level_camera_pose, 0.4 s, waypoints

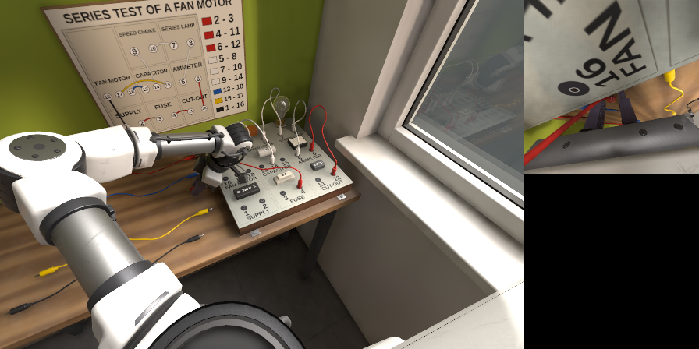R -198 551 452, -60 80 -3, 5 0 -100, 24. Base. Camera 566, 0 74 68, 100 0 0
R450638363440580497505500400024 B500500500

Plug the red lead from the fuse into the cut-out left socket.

R450638363440580497505499400000
